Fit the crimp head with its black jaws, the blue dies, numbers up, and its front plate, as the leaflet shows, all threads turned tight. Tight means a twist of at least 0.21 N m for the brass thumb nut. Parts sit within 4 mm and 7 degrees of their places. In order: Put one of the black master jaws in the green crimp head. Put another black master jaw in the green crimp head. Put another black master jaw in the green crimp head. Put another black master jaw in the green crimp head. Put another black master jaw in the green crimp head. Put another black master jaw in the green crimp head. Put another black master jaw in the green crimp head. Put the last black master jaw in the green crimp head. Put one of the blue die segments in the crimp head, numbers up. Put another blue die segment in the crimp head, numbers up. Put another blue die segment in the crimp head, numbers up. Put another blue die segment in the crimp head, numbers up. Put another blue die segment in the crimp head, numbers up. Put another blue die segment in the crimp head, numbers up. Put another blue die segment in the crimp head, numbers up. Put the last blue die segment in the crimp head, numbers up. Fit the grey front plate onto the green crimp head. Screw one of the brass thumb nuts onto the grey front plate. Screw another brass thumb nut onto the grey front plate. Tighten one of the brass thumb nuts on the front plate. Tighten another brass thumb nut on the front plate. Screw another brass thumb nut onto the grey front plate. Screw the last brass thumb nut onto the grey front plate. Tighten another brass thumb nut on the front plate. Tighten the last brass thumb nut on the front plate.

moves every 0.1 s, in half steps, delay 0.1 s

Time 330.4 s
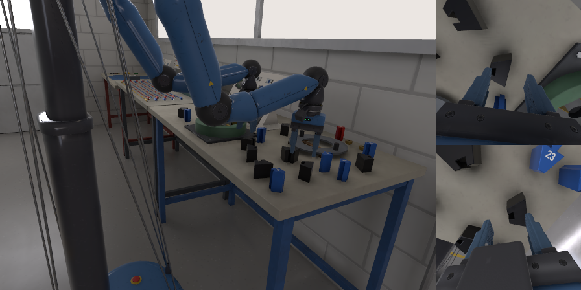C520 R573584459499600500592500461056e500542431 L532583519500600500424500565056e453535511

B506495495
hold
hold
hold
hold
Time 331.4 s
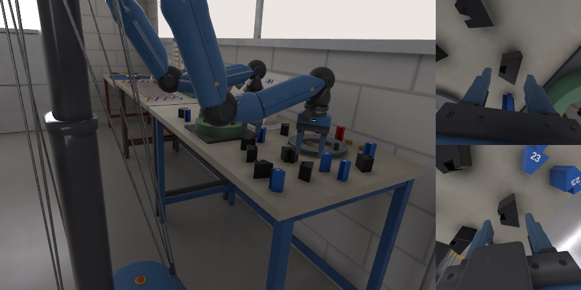C520 R574583457500600500592500460056e502542430 L535583518500600500425500566056e456535511

hold
L500522500
L500546500
L497554501500502500500
L497548501500502500470
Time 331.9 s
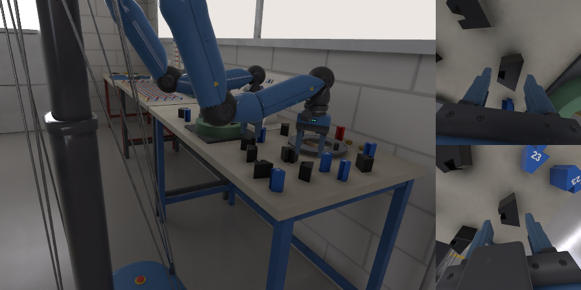C520 R574583457500600500592500460056e501542430 L535591518500600500425500567056e455536511

L498528499
hold
hold
hold
L500500500
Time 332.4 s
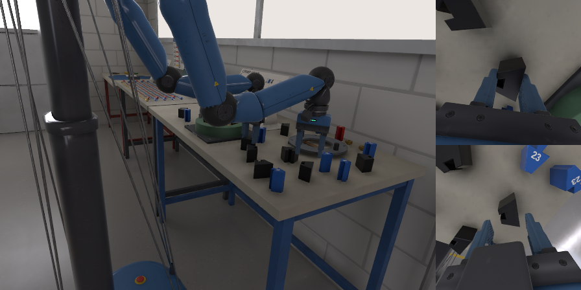C520 R574583457500600500592500460056e501542430 L534595518500600500426500567037e455536511

L500496500
L500476500
L499452504
L491432520
L476424538
L459428562500498500500
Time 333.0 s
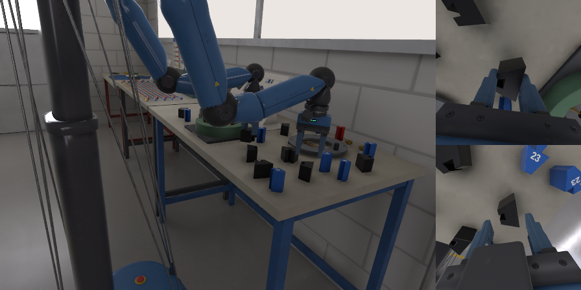C520 R574583457500600500592500460056e502542430 L532583523500600500425500567037e454536513

L448436581
L438454597501498498500
L433470608
L427486610503498499500
L430494609503496499500
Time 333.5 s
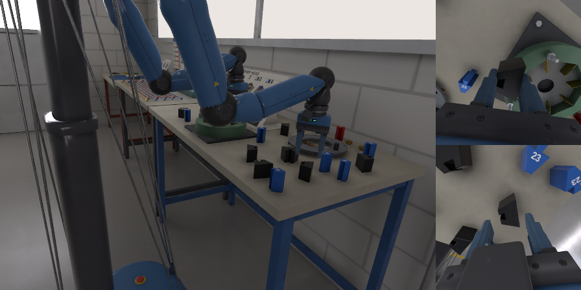C520 R574583458500600500592500460056e501542430 L515572550501600500424501565037e444540521

L430502609
L433508608499498504500
L437514601
L443516590501498503500
L455514569502498501500
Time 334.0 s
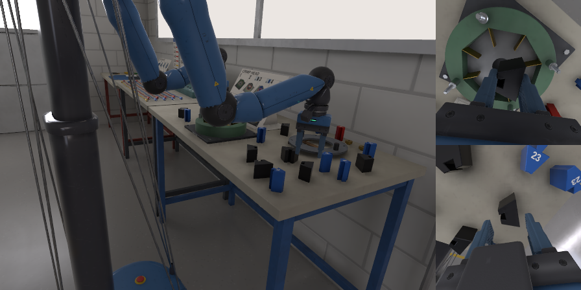C520 R574583458500600500592500460056e501542430 L497576578500600499423500563037e438540529

L468510548
L484502526
L495496507
hold
hold
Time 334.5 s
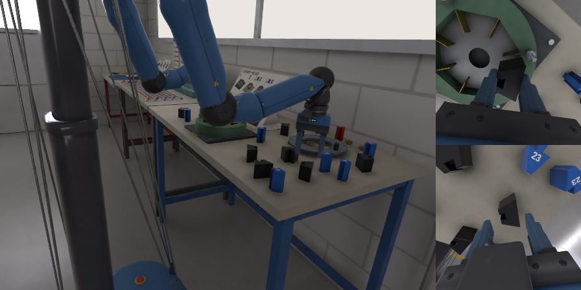C520 R574583457500600500592500460056e501542430 L493578584500600500422500563037e437540531

hold
hold
L498502499
L501506498
L501504498
L501500498
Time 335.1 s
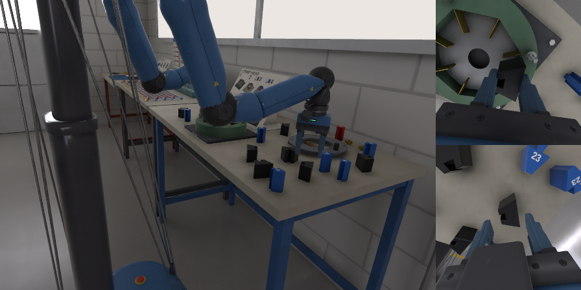C520 R574583458500600500592500460056e501542430 L493580584500600500422500563037e436540531

L499504497
L499508497
L498504499
L498498499
hold
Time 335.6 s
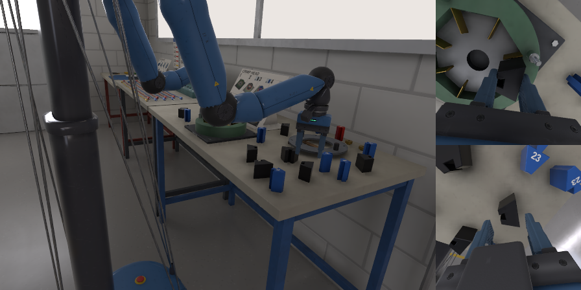C520 R574583457500600500592500460056e501542430 L493582584500600500422500563037e436540531

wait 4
L499494497
hold
hold
hold
R499522497 L500508500
R499546497 L500522500
R499554496 L499520497
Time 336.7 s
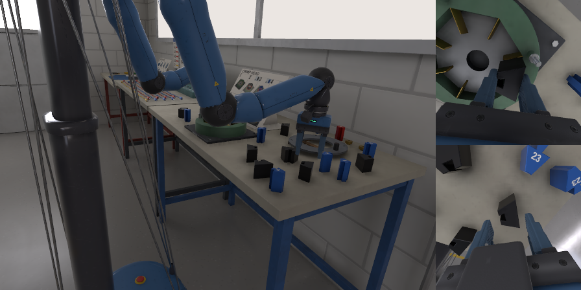C520 R574587457500600500592500460056e501542429 L493584584500600500422500563037e436541530

R499548496500502500470 L499516497500500500511
R499528497
hold
R498500499
hold
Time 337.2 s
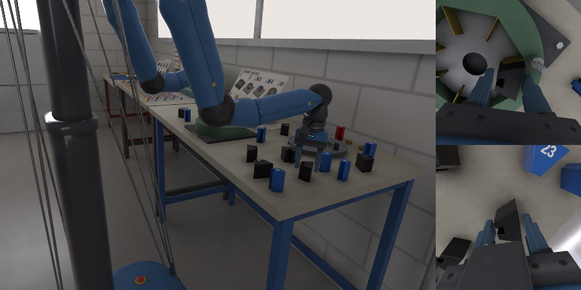C520 R574595457499600500591500459037e500543429 L493587584500600500422500563048e435541530

hold
R500494500 L500498500
R500472500 L500482500
R499442504 L497466503
R488424517501508498500 L486462516500496500500
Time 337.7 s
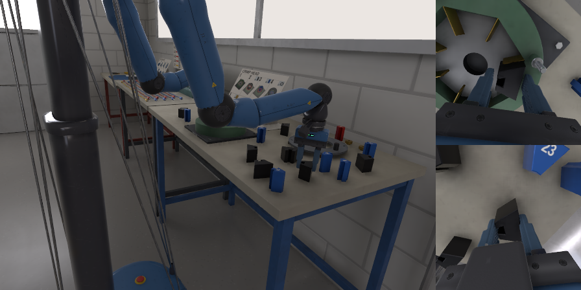C520 R574592457499600500591501459037e500543429 L493585584500600500422500563048e436541530

R473418535501518498500 L472468532500492500508
R454426558501528496500 L459476549500490500500
R441442577505538493500 L450484565500488500500
R430464590506544496500 L441492579500484500500
R426478597507548498500 L433498587500482500500
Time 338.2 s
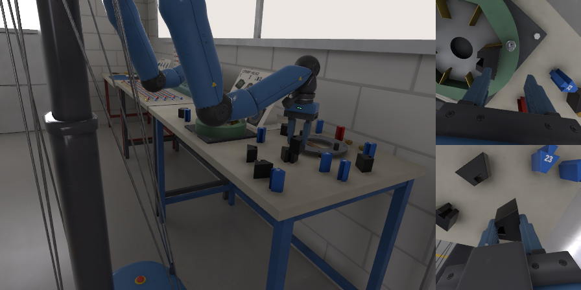C520 R563574471503600501578498437037e496543433 L483578597500600500417500556056e434539538

R425488599506550500500 L430502592502482501500
R424492601506550502500 L427508593502482501500
R424490601505550504500 L430510592500482500500
R424488601503552503500 L431512588500482500500
R424486601503552503500 L438514580502484501500
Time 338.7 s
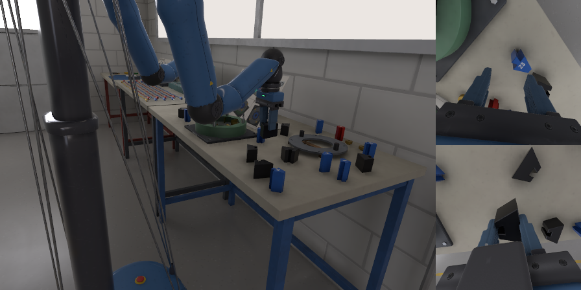C520 R540572501503600503535502406037e491543441 L462580624500600499408501539056e430533552

R426480601505550504500 L446512568502488501500
R426476601505550504500 L458510553502490501500
R424474601502550505500 L470508538502492501500
R424474603501550504500 L485504520
R426474603496550505500
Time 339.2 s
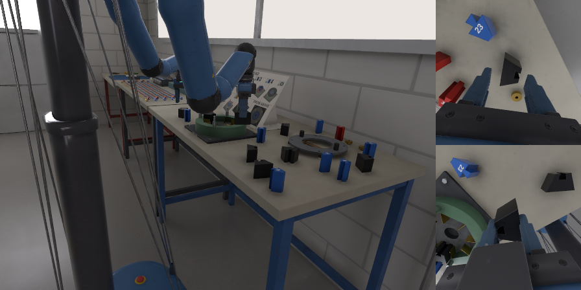C520 R521568526502600504493504400037e490537458 L451583637500600499405500531056e428527562

R426478603494552504500
R426486603495552502500
R431498594499546502500 L498498499
R439510583502540501500
R452528564502532501500
